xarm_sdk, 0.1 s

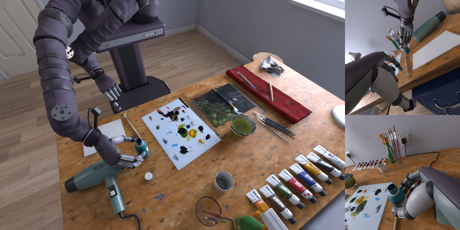R 828 -210 71, 5 78 -63, 100 -7 0, 41, tips 15 12 140, 22 67 141, 4 68 141, -12 61 136, -27 64 121. L 539 -231 31, 38 18 -91, -90 -15 -41, 56, tips 15 6 139, 15 -95 141, 6 -35 80, -9 -32 70, -23 -32 62. Camera 1102 -213 600, -53 27 -80, 47 88 -1
right.set_servo_cartesian([828.2, -210.3, 70.5, -179.7, -51.2, 85.7])
right.set_gripper_position(303)
right.move_thumb(15.2, 11.7, 140.2)
right.move_index(21.5, 67.1, 141.1)
right.move_middle(4.0, 67.6, 140.6)
right.move_ring(-12.4, 61.2, 136.0)
right.move_little(-27.1, 63.8, 120.8)
left.set_servo_cartesian([538.9, -231.1, 30.8, -155.7, 6.1, -77.5])
left.set_gripper_position(415)
left.move_thumb(15.1, 6.1, 139.5)
left.move_index(14.9, -94.7, 140.6)
left.move_middle(6.4, -34.7, 79.8)
left.move_ring(-8.9, -32.0, 70.2)
left.move_little(-22.5, -31.5, 62.3)

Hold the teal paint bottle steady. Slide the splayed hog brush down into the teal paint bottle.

right.set_servo_cartesian([828.4, -210.0, 70.5, -179.7, -51.2, 85.7])
right.set_gripper_position(447)
right.move_thumb(15.3, 3.0, 140.2)
right.move_index(21.5, 79.4, 141.1)
right.move_middle(4.0, 78.3, 140.6)
right.move_ring(-12.4, 74.9, 136.0)
right.move_little(-27.1, 77.9, 121.3)
left.set_servo_cartesian([554.6, -227.7, 41.5, -152.9, -0.5, -86.0])
left.set_gripper_position(305)
left.move_thumb(15.1, -4.4, 131.6)
left.move_index(14.9, -82.4, 136.6)
left.move_middle(6.4, -34.7, 79.7)
left.move_ring(-8.9, -32.0, 70.3)
left.move_little(-22.6, -31.6, 62.3)
